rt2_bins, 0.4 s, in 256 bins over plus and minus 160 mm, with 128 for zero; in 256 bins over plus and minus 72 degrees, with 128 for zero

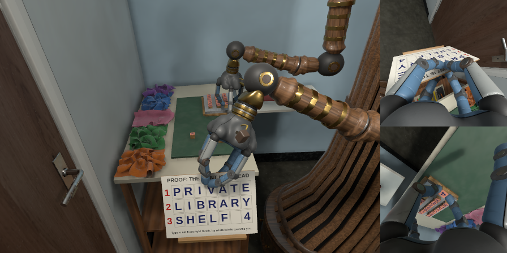R 492 -274 884, 12 -10 -99, 99 1 12, 19, tips 0 -20 179, 137 0 165, 0 19 179, -139 0 163. L 587 403 1028, 48 43 -76, 58 49 65, 4, tips 0 12 175, 11 0 175, 0 -12 176, -11 -1 176. Base. Camera 575 835 1484, 9 -83 -55, -100 -6 -8

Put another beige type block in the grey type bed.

0 124 78 118 124 126 132 250 128 129 127 128 128 128 128 128 128 129 128 129 128 128 128 128 128 128 255 128 128 128 128 128 128 128 128 128 128 128 128 128 128 128
